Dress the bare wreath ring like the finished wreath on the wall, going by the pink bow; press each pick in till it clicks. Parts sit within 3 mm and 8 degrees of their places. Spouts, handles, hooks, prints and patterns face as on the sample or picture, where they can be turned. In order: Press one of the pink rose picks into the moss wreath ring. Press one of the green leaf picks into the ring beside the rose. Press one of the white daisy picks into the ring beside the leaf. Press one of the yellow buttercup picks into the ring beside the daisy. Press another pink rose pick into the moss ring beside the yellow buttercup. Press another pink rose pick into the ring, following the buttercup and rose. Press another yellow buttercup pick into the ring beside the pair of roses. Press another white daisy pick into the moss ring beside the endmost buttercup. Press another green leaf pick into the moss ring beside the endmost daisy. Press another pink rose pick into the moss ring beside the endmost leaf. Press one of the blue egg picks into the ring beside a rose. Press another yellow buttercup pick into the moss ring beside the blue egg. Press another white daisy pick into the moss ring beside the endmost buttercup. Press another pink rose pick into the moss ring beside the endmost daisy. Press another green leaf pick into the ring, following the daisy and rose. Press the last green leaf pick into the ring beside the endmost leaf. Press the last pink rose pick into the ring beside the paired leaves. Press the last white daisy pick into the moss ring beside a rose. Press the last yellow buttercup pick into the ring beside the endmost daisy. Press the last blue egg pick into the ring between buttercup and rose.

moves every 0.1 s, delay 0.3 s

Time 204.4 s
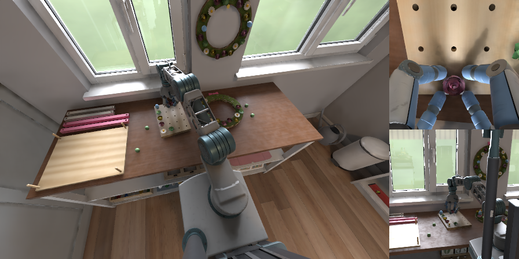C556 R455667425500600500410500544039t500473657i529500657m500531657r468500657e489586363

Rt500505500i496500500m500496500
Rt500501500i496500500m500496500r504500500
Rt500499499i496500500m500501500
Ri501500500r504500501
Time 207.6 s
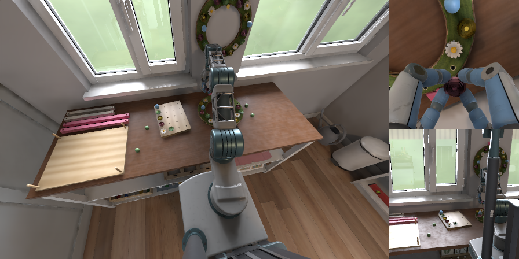C556 R523652442500600500455500589027t500479656i522500657m500525657r476500657e525582371

R500511499m499475487r521500489
R501523499
R501524499
R501519500
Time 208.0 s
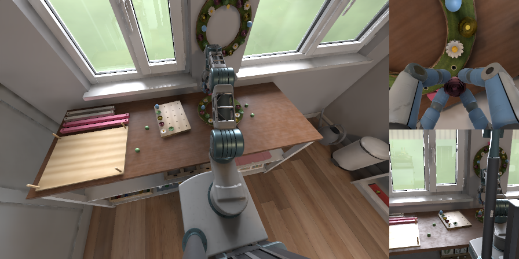C556 R523654443500600500455500589027t500479656i522500657m500525657r476500657e525583371

R500515500
R500514500
R500514500
R500514500
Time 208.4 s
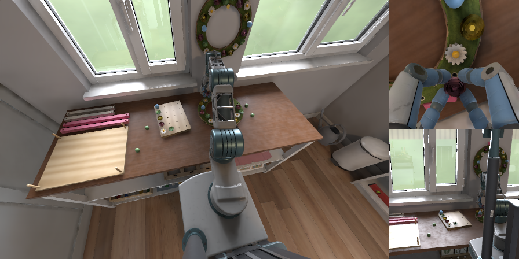C556 R523662442500600500455500589027t500479656i522500657m500525657r476500657e525584371

R500513500
R500514500t500518491i472500484m499472485r524500487
R500514500t500520490i469500482m500470483r528500484
R500514500t500522488i467500479m500467480r531500481
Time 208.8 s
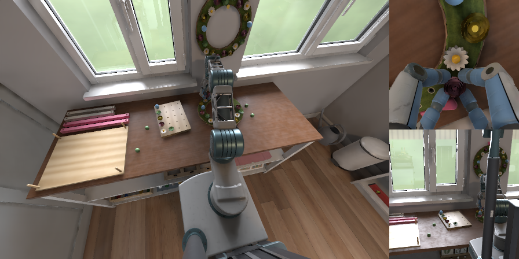C556 R523667443500600501455499589026t500479656i522500657m500525657r476500656e525585373

hold
R500514500
hold
R500512500
R500504500
R500496500
R500494500
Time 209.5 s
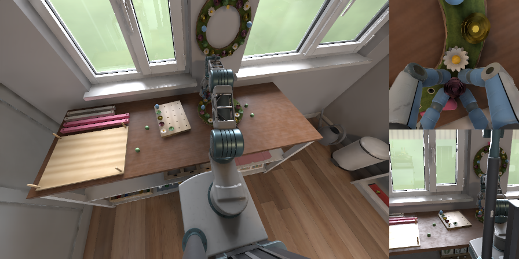C556 R523667443500600501455499589026t500480656i522500656m500524656r477500656e525585373

Rt500519490i470500482m500470483r528500484
Rt500521489i468500481m500468482r529500482
Rt500522488i467500479m500467480r531500481
R500498500t500517491i474500485m500474486r524500486
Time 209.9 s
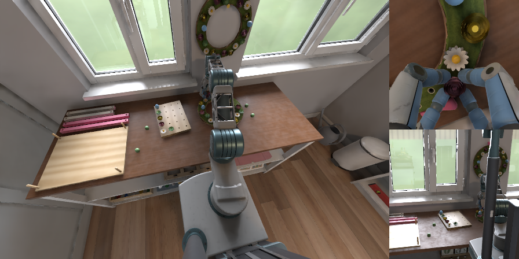C556 R523666442500600500455500589026t500479656i522500657m500524656r477500656e525585372

R500500500t500506497i491500496m500491496r509500496
R500501500t500499500i501500500m500501500r499500500
R500495499t500497500i503500500m500503500r497500500
R499486499t500495500i505500500m500505500r495500500
R497476496t500482500i517500500m500516500r484500500
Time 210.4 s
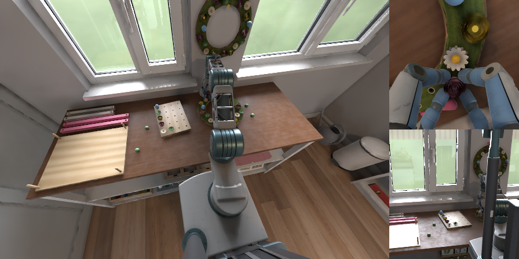C556 R523666442500600500455500589028t500478656i523500657m500525657r476500657e525585372

R493472491500498500500r486500500
R483475479500495500500t500489500i511500500m500509500r490500500
R473482467500492500500m500502500r497500500
R467491461500490500500t500499501i501500500e488464471
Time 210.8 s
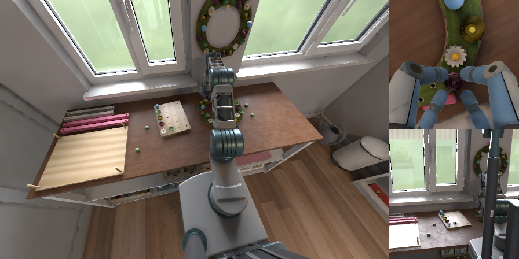C556 R522659441500600500455500589050t500466657i533500657m500535657r466500657e525580369

R467497459499490500500
R468500459499490500500
R466500458499490500500
R465500458499490500500
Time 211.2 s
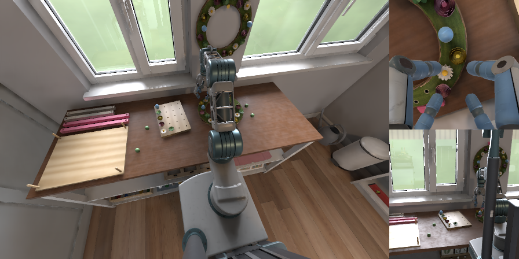C556 R512653430500600501446499584062t500460657i540500657m500541657r460500657e521568361

R467500459499490500500
R467500460499490500500
R467500459499490500500
R466500459499489500500
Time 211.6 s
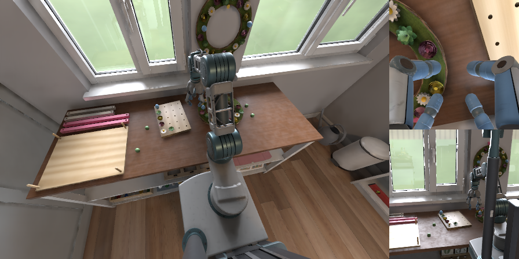C556 R496653410500600501432499574062t500459658i540500657m500540657r460500657e513557345

R466500459500489500500
R466500460500490500500
R466500460499490500500
R467502459499490500500
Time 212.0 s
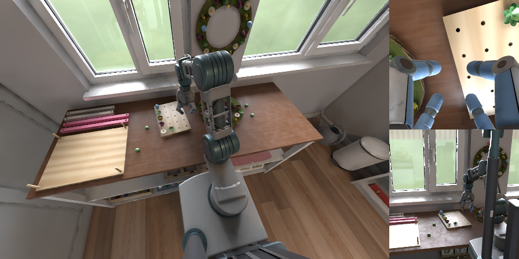C556 R481653393500600501422500562062t500459658i540500657m500540657r460500657e508552335

R468504461499490500500
R476507471500493500500
R485509483500496500500
R494506493499498500500
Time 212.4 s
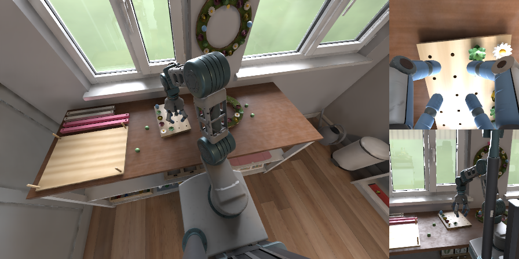C556 R467653376500600501413500550062t500459658i540500657m500540657r460500657e503550326

R498502497
hold
hold
R501513500t500506500i495500500m500496501r504500501
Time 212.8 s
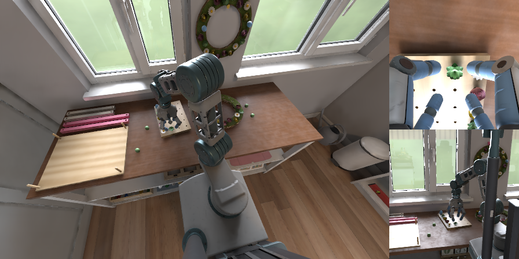C556 R461656369500600500411500545062t500459658i540500657m500540657r460500657e500550325

R501525500
R500526501t500506500i495500500m500495500r504500500
R500519500t500506500i495500500m500494500r505500500
R500511500t500506500i495500500m500494500r506500500
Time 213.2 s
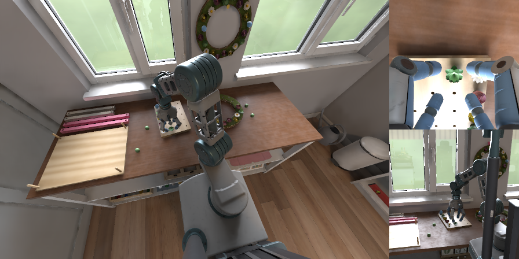C556 R461661369500600500410501545056t500463658i537500657m500538658r462500658e498551327

R500505500t500506500i495500500m500495500
Rt500506500i495500500m500494500r505500500
Rt500506500i495500500m500494500r505500500
R500500500t500506500i495500500m500494500r505500500
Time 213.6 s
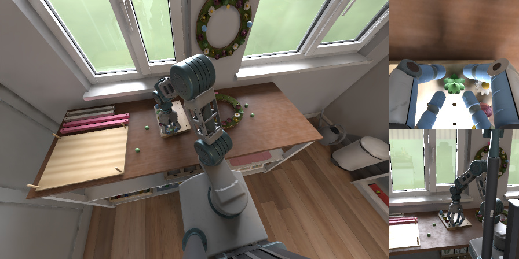C556 R461667369500600500410501545044t500470658i532500657m500532658r467500658e496553330

Rt500506500i495500500m500494500r505500500
Rt500506500i495500500m500494500r505500500
Rt500500499i495500500m500499499r505500500
Rt500503498i499500499m500496498r502500499
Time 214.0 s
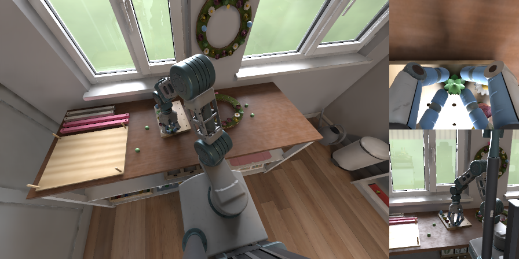C556 R461667369500600500410500545031t500477658i526500657m500526658r473500658e496553330

Rt500512494i486500493m500483492r515500493
Rt500521490i474500485m500470484r527500485
Rt500525486i466500479m500463477r534500478
hold
Rr533500480
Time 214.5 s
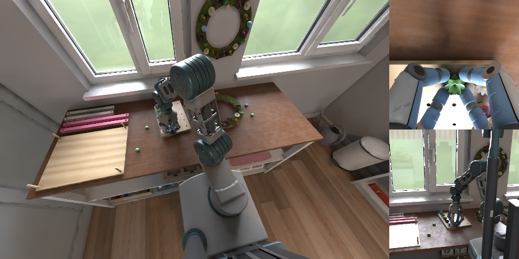C556 R461667369500600500410500545028t500479657i523500657m500525658r476500657e496553330

hold
hold
R500489500
R501478501
R504468504
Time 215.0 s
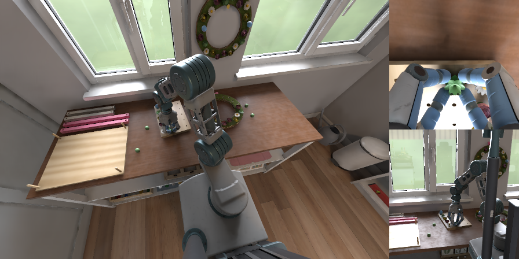C556 R461667369500600500410500545026t500480657i522500657m500524657r477500657e496553330

R509464509
R518466519500501500500
R527473528500502500500
R533485534500503500500
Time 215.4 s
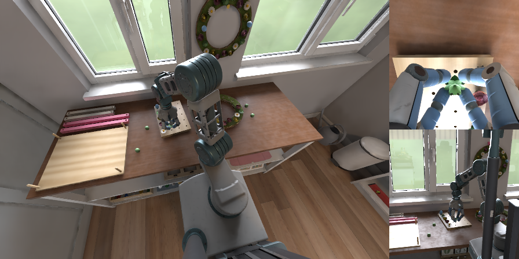C556 R463655371500600500410500545026t500480657i522500657m500524657r477500657e502550325

R536494537500503500500
R537499538500503500500
R537500538500503500500
R536500538500503500500
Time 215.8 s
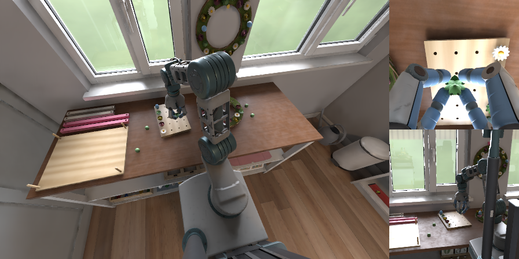C556 R476647384500600500412500548026t500480657i522500657m500524657r477500657e509550329

R536500537500503500500
R536500538501503500500
R536500538501503500500
R536500538
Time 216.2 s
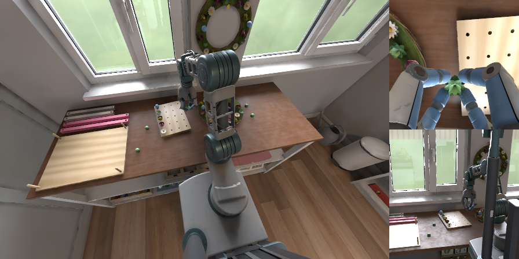C556 R492647400499600499414500552026t500480657i522500657m500524657r477500657e515553339

R536500537500503499500
R536500537
R535500537501503500500
R536501538501503500500
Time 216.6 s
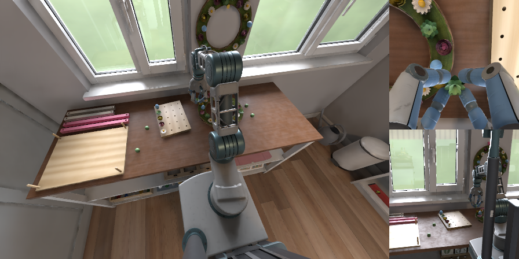C556 R505647414499600500416500554026t500480657i522500657m500524657r477500657e519557347

R537501538501503500500
R535504538501503500500
R534508536501503500500
R525511526
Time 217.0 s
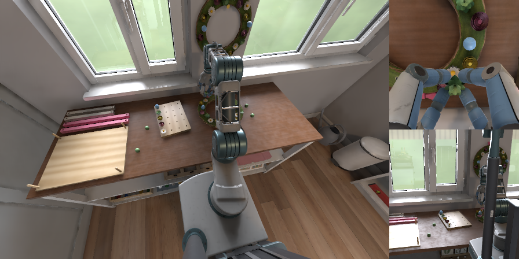C556 R523647432500600499419500558026t500480657i522500657m500524657r477500657e527569362

R514512516501501500500
R505507508
R502502503
hold
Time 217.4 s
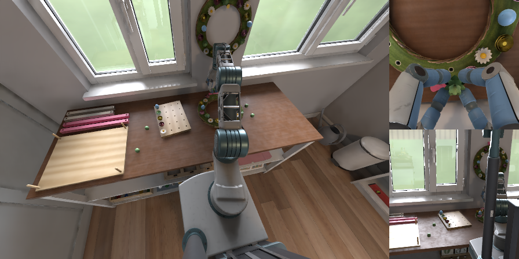C556 R534652443500600500420500560026t500480657i522500657m500524657r477500657e533584371

Rt500523487r533501479
hold
hold
R500512500
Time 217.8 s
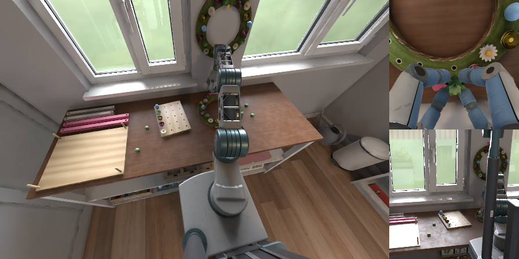C556 R534652444500600500421500561026t500480657i522500657m500524657r477500657e533584372

R501523500
R501524501
R501518501
R500515500
R500514500
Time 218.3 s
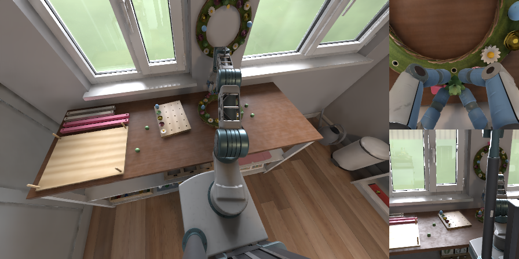C556 R534657444500600500421500561026t500479657i522500657m500524657r477500657e533585372

R500514500
R500515500
R500514500
R500514501
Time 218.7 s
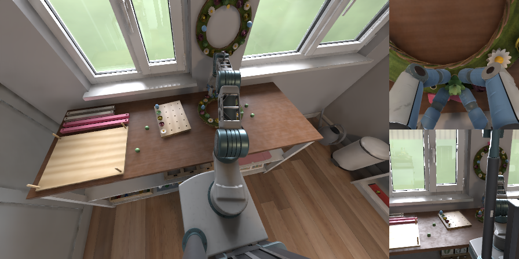C556 R535664444500600500421500561026t500480657i522500657m500524657r477500657e533587373

R500514501
R500514501
hold
hold
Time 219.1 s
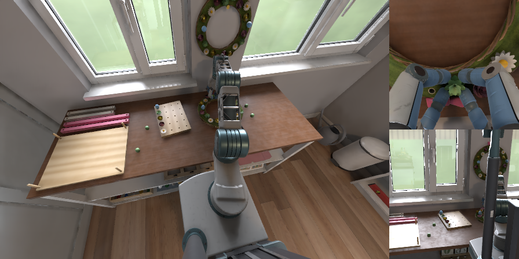C556 R535667445500600501421499561026t500480657i522500656m500524657r477500657e533588374

R500504501
R500496500
R500494500
hold
hold
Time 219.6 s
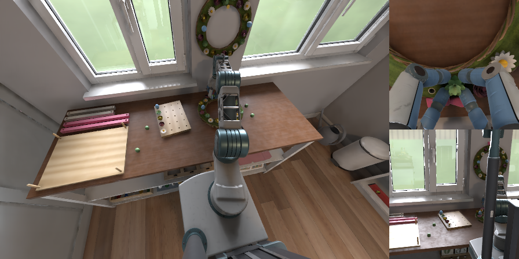C556 R535666444500600500421500561026t500479657i522500656m500524657r477500657e533587373

hold
R500500500t500518491i475500486m500472485r526500486
R500501500t500506497i491500496m500490496r509500496
R500495500t500499500i501500500m500501500r499500500
R499486499t500497500i503500500m500503500r497500500
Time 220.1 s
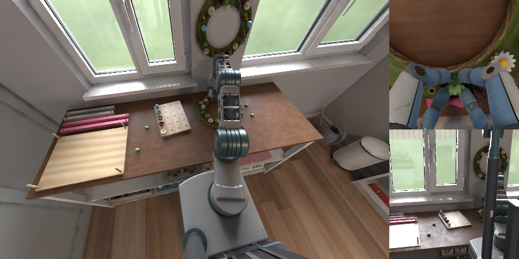C556 R535666444500600500421499561026t500479657i522500656m500524657r477500657e534587373

R496475498t500496500i505500500m500505500r495500500
R490470496500499500500t500482500i517500500m500516499r483500500
R476475489500498500500t500483500i515500500m500513499r486500500
R461483483500498499500t500488500m500509500
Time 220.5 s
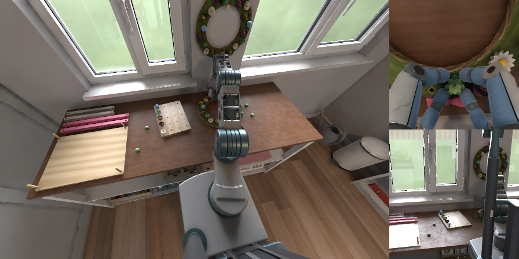C556 R534663444500600500421499561032t500477657i525500657m500527658r474500657e533585372

R452491480501497499500i504500500
R451497480
R452500480501498500500
R452500479501497500500
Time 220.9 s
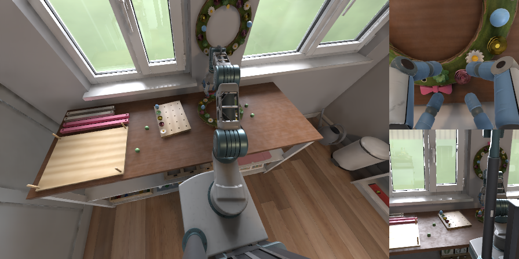C556 R522653439500600501419499559061t500460657i540500657m500540657r460500657e525575366

R451500479501497500500
R452500480500497500500
R451500480500497500500
R451500479501497500500
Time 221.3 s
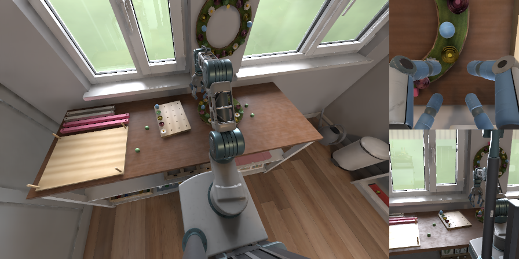C556 R504653432500600503417499556062t500460657i540500657m500540658r460500657e517569361

R451500479501497500500
R452500480501497499500
R452500480501497499500
R451500479501497500500
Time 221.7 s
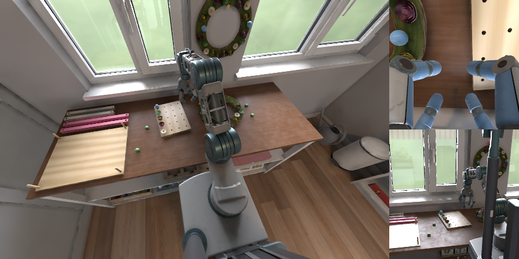C556 R483653423501600504415498552062t500460657i540500657m500540658r460500657e506566355

R452499480501498500500
R452500480501498500500
R451502480501497500500
R454505480501497500500
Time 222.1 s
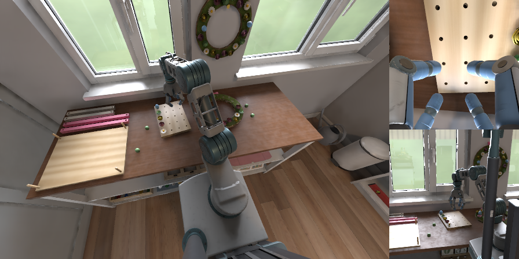C556 R462653415501600506413498549062t500460657i540500657m500540658r460500657e495566351

R466507486501498500500
R479509491
R491506496
R497503499500499500500
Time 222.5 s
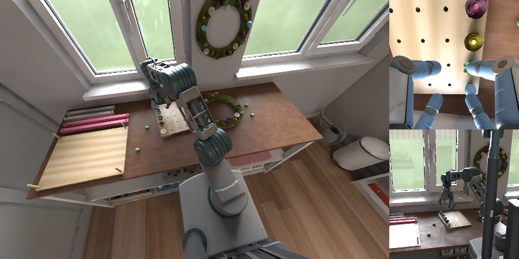C556 R440654405502600508411498545062t500460657i540500657m500540658r460500657e481569346

hold
hold
hold
hold
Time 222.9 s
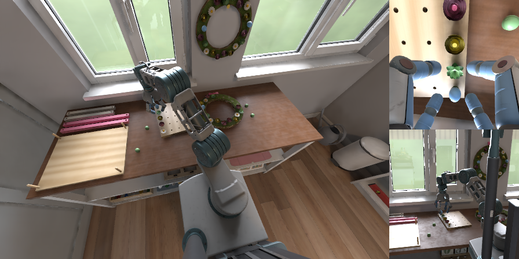C556 R436656404502600508410498544062t500460657i540500657m500540658r460500657e479570346

hold
R501499501
hold
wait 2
R500513499t500505500i496500500m500494500r504500500
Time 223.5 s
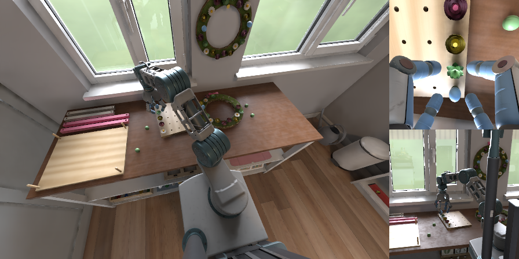C556 R436656404502600508410498544062t500460657i540500657m500540658r460500657e479570346

R500525499
R500526500t500505500i496500500m500494500r504500500
R501519500t500505500i496500500m500494500r504500500
R501511500t500505500i496500500m500494500r504500500
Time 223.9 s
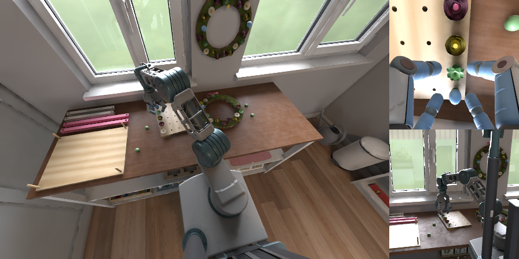C556 R436660404502600508410498544057t500462657i539500657m500538658r461500657e478571346

R500505500t500505500i496500500m500494500r504500500
Rt500505500i496500500m500494500r504500500
R500500500t500505500i496500500m500494500r504500500
Rt500505500i496500500m500494500r504500500
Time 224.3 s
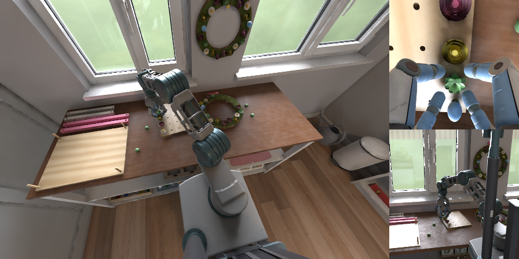C556 R436667404502600508410498544042t500469657i534500657m500530658r467500657e477574348

Rt500505500i496500500m500494500r504500500
Rt500505500i496500500m500494500r504500500
Rt500500499i496500500m500499499r504500500
Rt500499499i496500500m500500499r504500500
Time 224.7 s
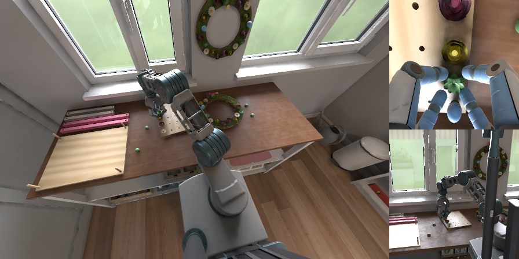C556 R436667404502600508410498544031t500475658i529500657m500524658r471500657e477574348

Ri496500500r504500500
Ri496500500r501500500
Rt500505498i494500497m500491496r507500497
Rt500514494i481500490m500477489r520500490
Rt500521489i469500481m500467480r531500481
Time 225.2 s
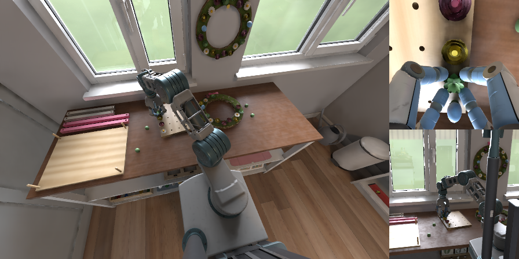C556 R436667404502600508410498544032t500474657i525500657m500525658r475500658e477574348

Rt500522489i467500480m500465479r533500480
Rt500521489i468500480
R500498500
R500489500
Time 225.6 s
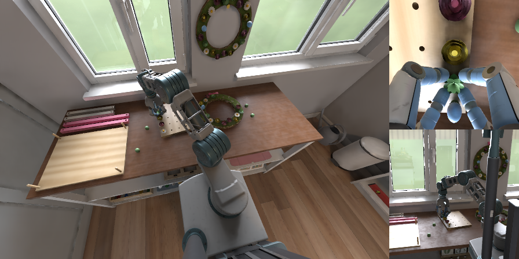C556 R436667404502600508410498544027t500476656i523500656m500522657r477500656e477574348

R501478501
R506468502
R512463505
R525467511500499500500
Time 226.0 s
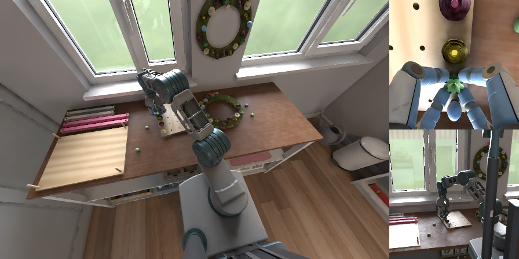C556 R436664404501600508410498544026t500477656i523500656m500522657r477500656e478572347

R537474516500497500500
R545485520499497500500
R547493521499497500500
R548499521500497500500
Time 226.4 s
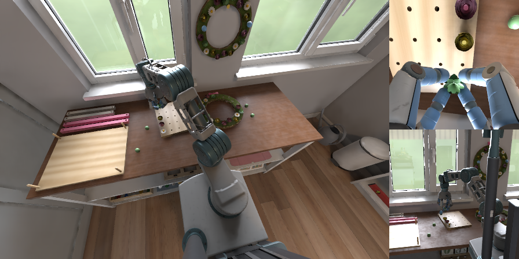C556 R444650407501600508410497543026t500477656i523500656m500522657r477500656e486566346

R548500521
R548500521500498500500
R548500522500497499500
R549500522500497499500
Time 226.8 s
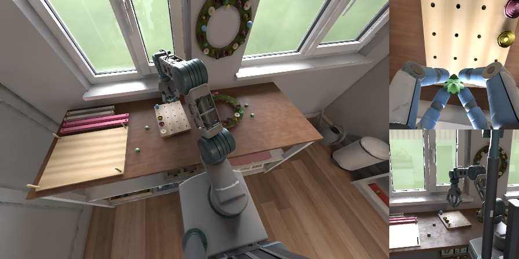C556 R464647416501600508408497539026t500477656i523500656m500522657r477500656e498564350

R549500521500497500500
R549500521500497500500
R548500521500497500500
R547500521500497500500
